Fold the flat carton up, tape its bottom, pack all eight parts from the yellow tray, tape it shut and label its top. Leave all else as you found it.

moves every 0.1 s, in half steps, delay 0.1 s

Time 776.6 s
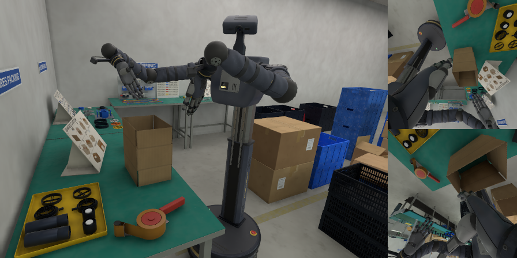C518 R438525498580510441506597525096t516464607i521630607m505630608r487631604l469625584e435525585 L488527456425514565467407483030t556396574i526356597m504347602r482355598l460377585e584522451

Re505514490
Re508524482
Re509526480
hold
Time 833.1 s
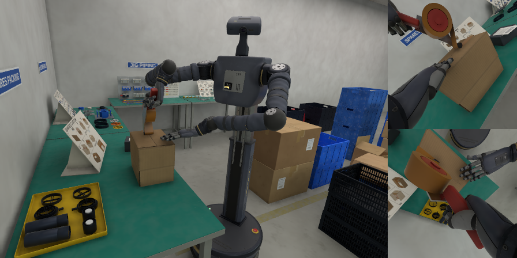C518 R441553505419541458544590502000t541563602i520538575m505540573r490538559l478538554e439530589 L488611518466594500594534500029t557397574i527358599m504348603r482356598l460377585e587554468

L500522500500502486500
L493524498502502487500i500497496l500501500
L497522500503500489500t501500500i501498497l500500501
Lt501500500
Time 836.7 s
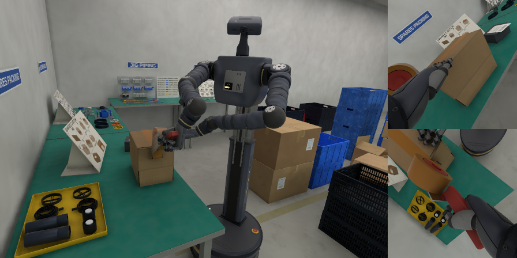C518 R468581449412538471527590536000t541563602i520538575m505540573r490538559l478538554e493531525 L489613518471596501596529499030t555396574i527357598m505346602r482356598l460377585e585551467

R478464538483500491500 Li499501500m500512512
R479462542482498490500e411488551 Li499501499r500503503
R479462545481498488500i500504478 Li499501499
R479468542485500490500 Li500500498m501512512
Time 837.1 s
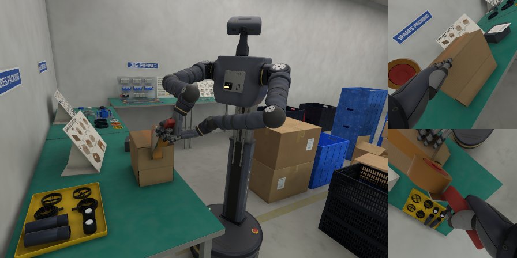C518 R465574455415539464534592521000t541563602i520538575m505540573r490538559l478538554e472530536 L489613518471596501596529499030t555396574i527357598m504346602r482356598l460377585e585551467

R485482528495500494500 Li500499497
R494496508 Li500498496
R506498480507500502500 Li499498495
R515492461508502503500 L503516497i499497494
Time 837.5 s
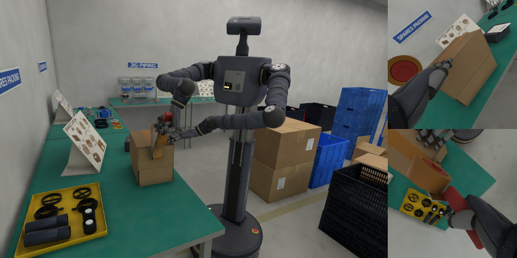C518 R463570459417540460539591511000t541563602i520538575m505540573r490538559l478538554e463530543 L489613519471596501596529499030t555396574i527356597m505346601r482356598l460377585e585551467

R520478457 L506502500502498493500i500498495m500513513r500503504
R518466464507500502500 L508488500502500496500i500501502
R511442479506500500500m503502480 L510476502500500497500i501501502r500502502
R506418489 L510468502499498501500i500502504m499511509r500499498
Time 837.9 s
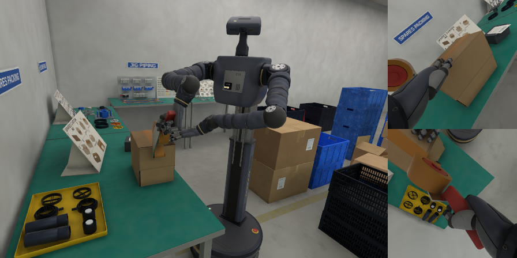C518 R467564450416540462538592513000t541563602i520538575m505540573r490538559l478538554e472526535 L490611519471596501596529499028t555396574i526355593m505352608r483358601l460377585e586551466

R504408496 L508464506500498506500i500502503m499503503r500497497e507486490
R504416499 L507466504500500506500m500491492r500497497e506486492
R503452500 L503480503i500501501m500488489
R501486501 Lm500491491
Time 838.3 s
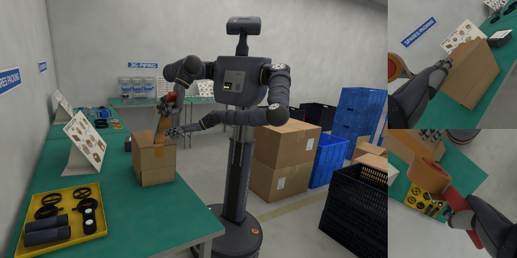C518 R468546449416540462538592513000t541563602i520538575m505540573r490538559l478538554e474516533 L491604519467595500595533499027t555396574i527357597m504353609r483355598l460377585e588548464

Lm500496495
hold
R500498503506500500500
hold
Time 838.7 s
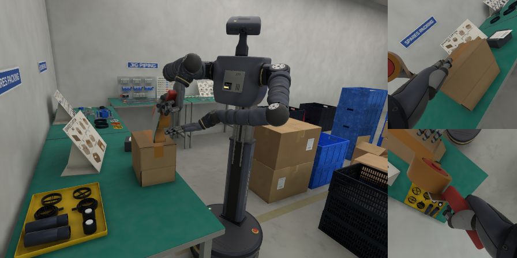C518 R467546449416540462538592513000t541563602i520538575m505540573r490538559l478538554e474515533 L491604519468595500595532499030t555396574i527357597m504347602r483355598l460377585e587548464

B500500503
Ri501504478 B500500509
B500500519
B500500528
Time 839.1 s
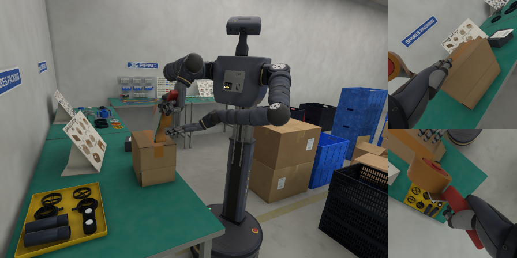C518 R470546447417540461538591515000t541563602i520538575m505540573r490538559l478538554e475515531 L492604518468595500595532501030t555396574i527357597m504347602r483355598l460377585e589548464

R507498499 L504500499 B500500537
R507498499 B500500545
R506498500 L504498499 B500500552
B500500559
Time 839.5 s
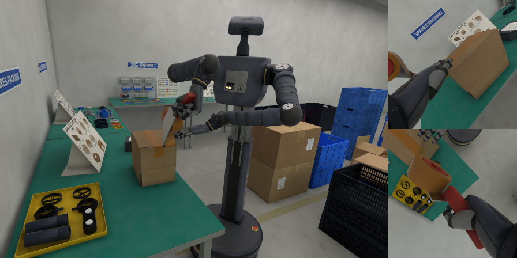C518 R487546435422540451535591519000t541563602i520538575m505540573r490538559l478538554e481515521 L501604508468595496594532513030t555396574i527357597m504347602r483355598l460377585e602548467

B500500565
R504498502 L501500501 B500500569
B500500573
R503496503503500500500 B500500576
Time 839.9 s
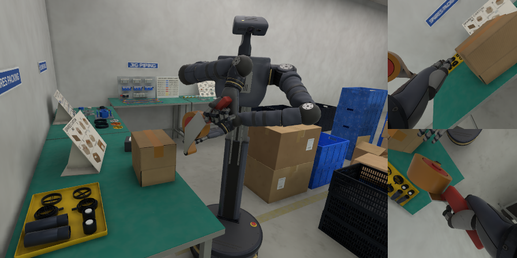C518 R520546420434540437531591526000t541563602i520538575m505540573r490538559l478538554e496515504 L518604494470595489589532531030t555396574i527357597m504347602r483355598l460377585e624548474

B500500579
B500500580
B500500579
B500500578
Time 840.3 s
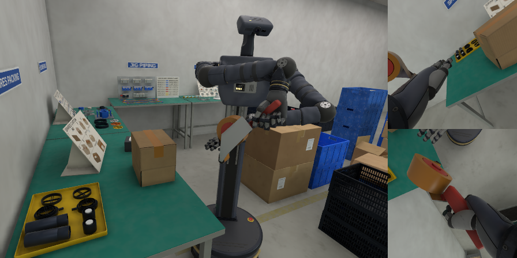C518 R556546412449540424525591532000t541563602i520538575m505540573r490538559l478538554e517515487 L538604484473595483581532550030t555396574i527357597m504347602r483355598l460377585e649548489

R500498503 B500500576
B500500572
B500500567
B500500562
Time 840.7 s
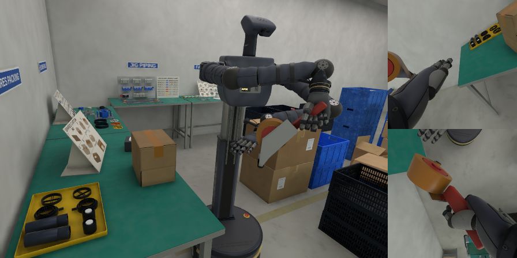C518 R601546413470540413515591537000t541563602i520538575m505540573r490538559l478538554e542515476 L565604478478595476565532569030t555396574i527357597m504347602r483355598l460377585e669548510

B500500557
B500500550
B500500541
R496498501 B500500533
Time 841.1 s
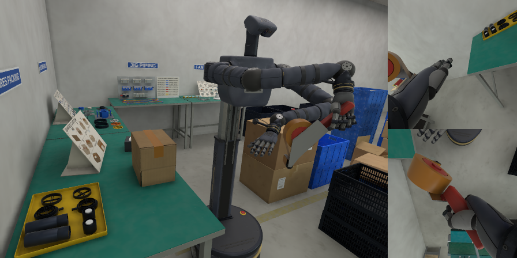C518 R629546421485540410509591539000t541563602i520538575m505540573r490538559l478538554e561515472 L583604479482595473552532579030t555396574i527357597m504347602r483355598l460377585e681548528

B500500524
R494498500 B500500515
R494496500 L496500501 B500500506
R499498501 L499500501 B500500486
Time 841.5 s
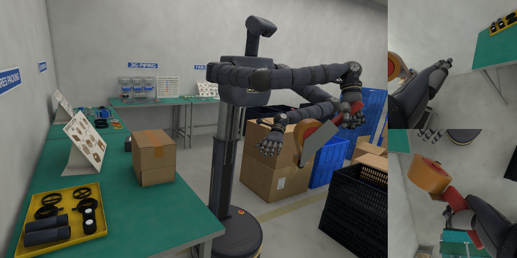C518 R639546424491540409506591540000t541563602i520538575m505540573r490538559l478538554e570515471 L590604479484595472547532582030t555396574i527357597m504347602r483355598l460377585e685548536

B500500474
hold
L496500498
hold
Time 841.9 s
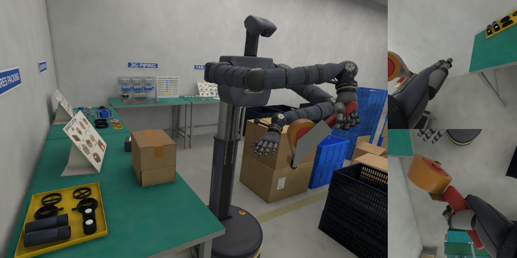C518 R631546421487541410509591540000t541563602i520538575m505540573r490538559l478538554e565515472 L584604478483595473551532580030t555396574i527357597m504347602r483355598l460377585e683548531

hold
hold
hold
hold
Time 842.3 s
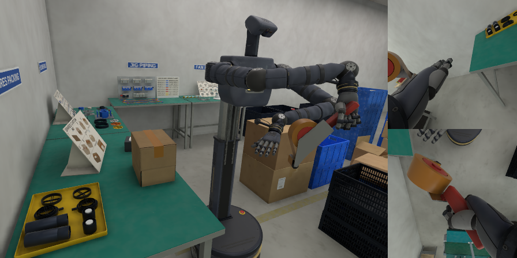C518 R633546422487540409508591540000t541563602i520538575m505540573r490538559l478538554e565515472 L586604479483595473551532580030t555396574i527357597m504347602r483355598l460377585e683548532

hold
hold
hold
hold
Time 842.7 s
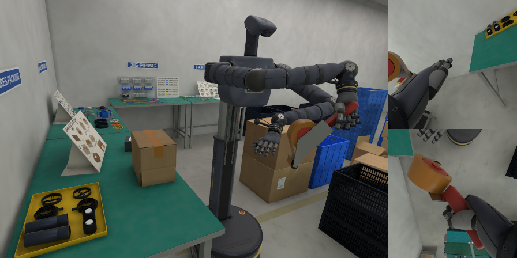C518 R632546421487541409508591540000t541563602i520538575m505540573r490538559l478538554e565515472 L585604479483595473551532580030t555396574i527357597m504347602r483355598l460377585e683548532

hold
hold
hold
hold
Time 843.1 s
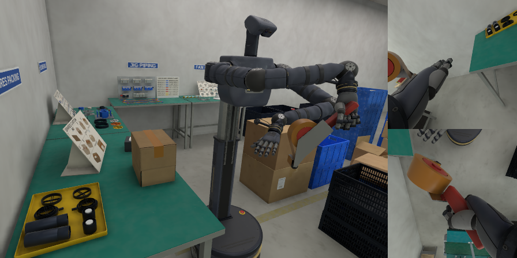C518 R632546421487540409508591540000t541563602i520538575m505540573r490538559l478538554e565515472 L585604479483595473551532580030t555396574i527357597m504347602r483355598l460377585e683548532

hold
Rm502502480
Ri500504478
Re501508501
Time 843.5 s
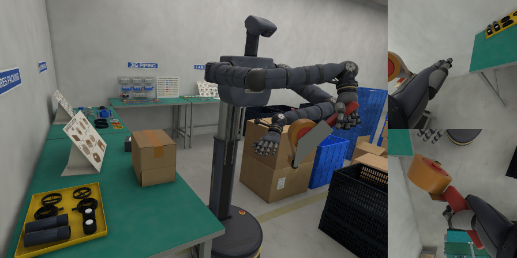C518 R632546422487540409508591540000t541563602i520538575m505540573r490538559l478538554e565515472 L585604479483595473551532580030t555396574i527357597m504347602r483355598l460377585e683548532

Re506524503
Re510538507
Re517552512
Re522568518
Re525574521
Re525576521
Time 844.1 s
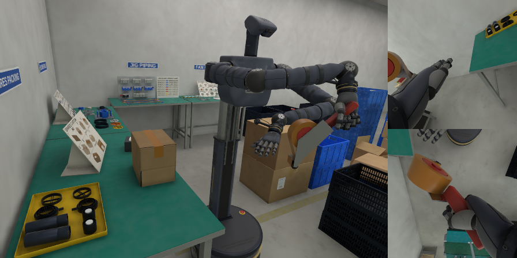C518 R632546421488541409508591540000t541563602i520538575m505540573r490538559l478538554e565516472 L585604479483595473551532580030t555396574i527357597m504347602r483355598l460377585e683548532

Re525576521
Re525576521
Re525576521
Ri501504478e525576521
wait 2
R456522503503508494500
R414546505505516485500
R394556501506520480500
R391554501505522479500
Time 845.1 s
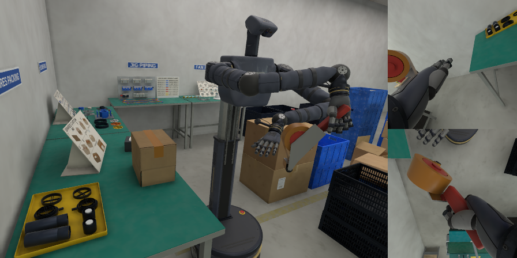C518 R624551422485542411516590540000t541563602i520538575m505540573r490538559l478538554e554521468 L586604479483595473551533580030t555396574i527357597m504347602r483355598l460377585e683548532

R395554505506524478500
R402552507506524478500
R404550509508526476500
R401552506509528475500
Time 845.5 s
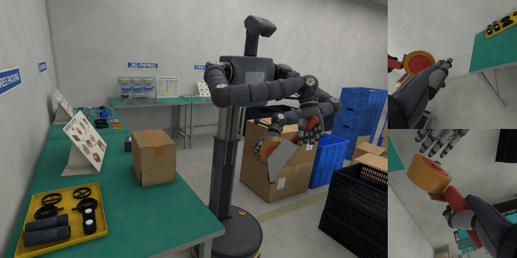C518 R600564422479548415540584537000t541563602i520538575m505540573r490538559l478538554e528533466 L585604479483595473551532580030t555396574i527357597m504347602r483355598l460377585e683548532

R399552504509528475500m503502480
R398552506508528473500
R398552506509530472500
R401550506511530471500e385508556
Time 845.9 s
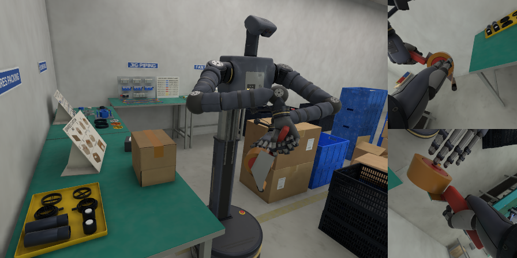C518 R577576424473557423564571530000t541563602i520538575m505540573r490538559l478538554e503542473 L585604479483595473551532580030t555396574i527357597m506347602r483355598l460377585e683548532

R401550506509530469500e392496561
R401550506509532469500e396490568
R401552506509532469500e407480568
R399552504509532469500
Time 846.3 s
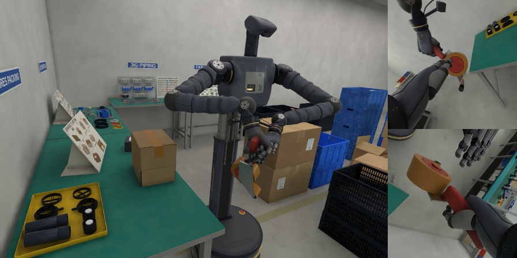C518 R555589425471568433585551515000t541563602i520538575m505540573r490538559l478538554e479542486 L585604479483595473551532580030t555396574i527357597m505347602r483355598l460377585e683548532

R399550504511532468500
R401550506511532468500
R399550504509534466500
R401550506509534466500
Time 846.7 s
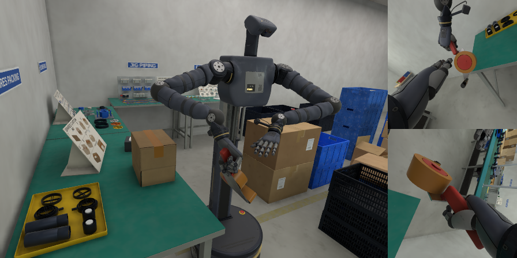C518 R532601426473579445596528494000t541563602i520538575m505540573r490538559l478538554e463534500 L585604479483595473551532580030t555396574i527357597m505347602r483355598l460377585e683548532

R411546505509528469500
R422540505508524473500
R433534505508524476500
R445528505506520480500
